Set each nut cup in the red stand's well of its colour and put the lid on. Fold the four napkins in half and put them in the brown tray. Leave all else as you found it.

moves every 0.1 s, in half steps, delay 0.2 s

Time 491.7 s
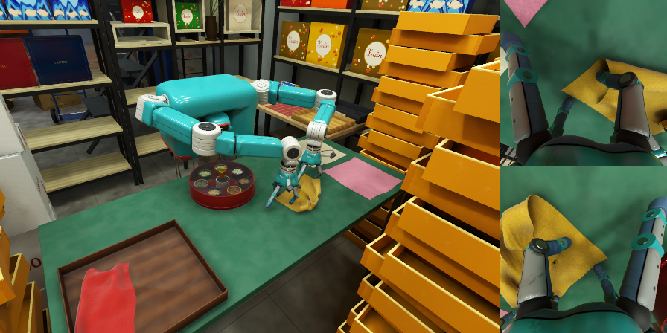C531 R537659454500600500433500574050t500468623i595500609m500532623r406500611e466597456 L569658494500600501571501430050t500532623i593500611m500468623r405500610e592595562

Rt500507498i499500501m500490498r499500499
Rt500512496i496500503m500483495r502500502
Rt500513496i494500505m500482494r504500503
Rt500508498i495500504m500487496r505500504
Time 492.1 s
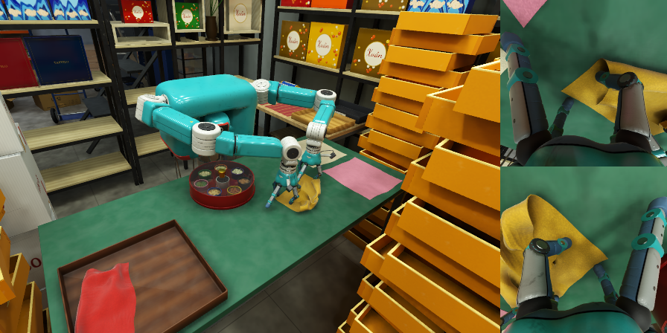C531 R537659454500600500433500574046t500470622i595500610m500531622r407500612e466597456 L569658494500600500571500430050t500531623i593500611m500468623r405500610e592595562

Ri495500504m500495499r505500503 L499502502t500501501
Rt500502501i495500504m500502502r505500503
Rt500501501m500504503 Lm500501500
Rt500504500i499500500m500500501r503500502 L498502501500500500500t500496501m500505500
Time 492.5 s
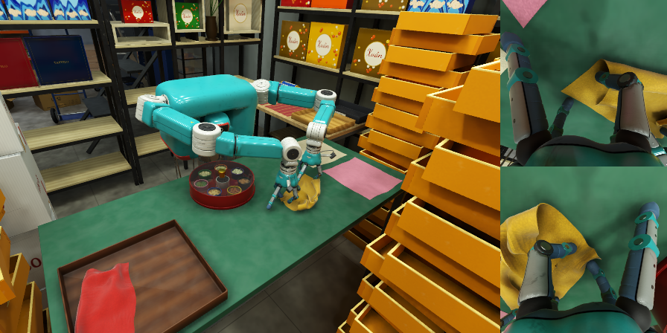C531 R538659454500600499433501574024t500478620i589500615m500515618r413500616e466598456 L569658494500600500571500430050t500531623i593500611m500468623r405500610e592595562

Rt500513496i502500499m500486494r503500501 Lt500495500
Rt500522489i501500499m500474483r503500501 Lt500495500m500505500
Rt500522488i497500502m500474482r504500502 Lm500505500
Rt500514492m500483489r505500503 Lt500499500m500505500
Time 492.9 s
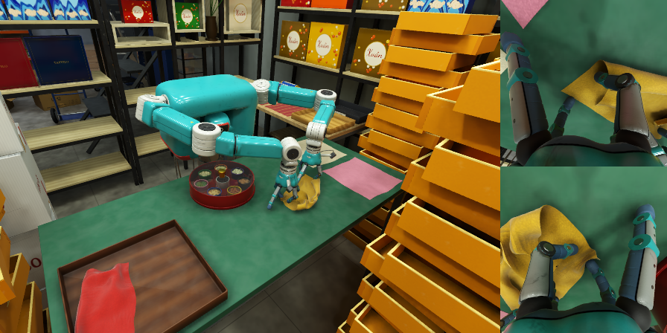C531 R538660454500600499433501574012t500484619i587500616m500510617r418500618e466598456 L569658493501600500572499430044t500529624i593500611m500472623r405500610e592595562

R498498501500500500500i495500503m500485491 Lm500506500
Rt500514492m500483489r506500503 Lm500506500
Rt500517490m500481487 Lm500506500
Rt500519489i497500501m500480486 Lm500506500
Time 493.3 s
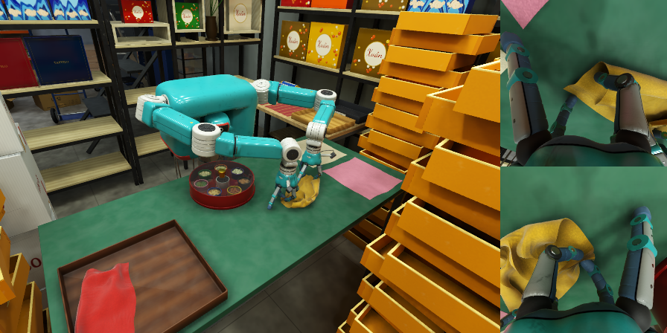C531 R537660454501600500433500574000t500491618i583500619m500503614r419500619e465598455 L569658493501600499572499430039t500529624i593500611m500477623r405500610e592595562

Rt500520488i497500501m500479485 Lm500506499
Rt500521487i497500501m500477484r504500502 Lm500506499r499500499
Rt500522486i496500502m500476482 Lm500506499
R499504502t500522485m500475481 Lm500505500
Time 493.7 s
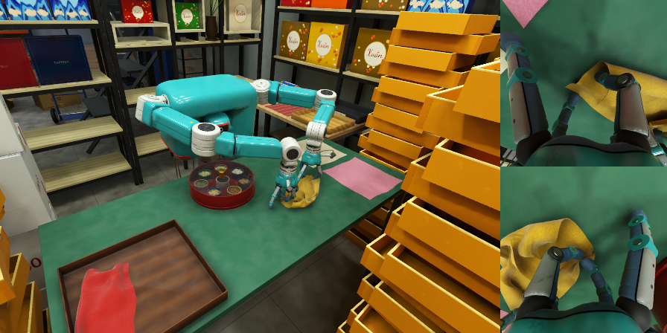C531 R537659454501600500433500574000t500491620i579500620m500503616r422500621e465598455 L569658493501600500572499430033t500530624i594500611m500483623r405500610e592595562

Rt500523484m500475479 Lm500505500
Rt500523483 Lm500505500
Rm500474478 Lm500505500
Lm500506500
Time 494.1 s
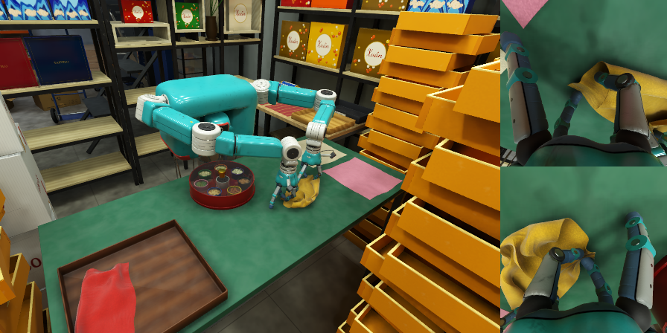C531 R538659454501600500433501574000t500492621i576500622m500503618r424500622e466597455 L569658493501600500572499430028t500530624i594500611m500488623r406500610e592595562

L499504502m500506499
Lt500491497i502500498m500510494
Lt500480492i499500500m500524483r501500501
Lt500472486i497500502m500531472r503500503
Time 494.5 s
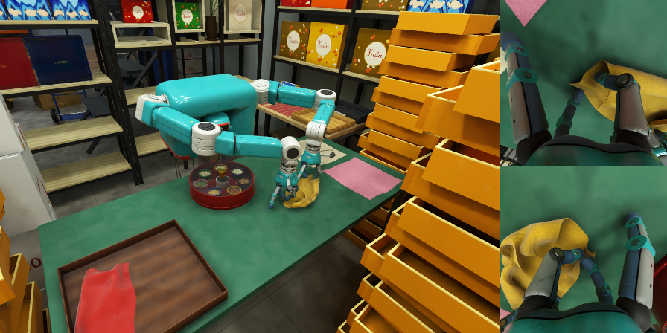C531 R538659454501600500433501574000t500492621i575500622m500504618r425500622e466597456 L568657494500600500571500430023t500529624i594500611m500492624r406500610e592595562

Lt500477487i496500503m500525476r506500504
Li497500503m500521481r506500505
Lt500482489i498500501r505500504
Lt500481489i499500501m500521480r506500504
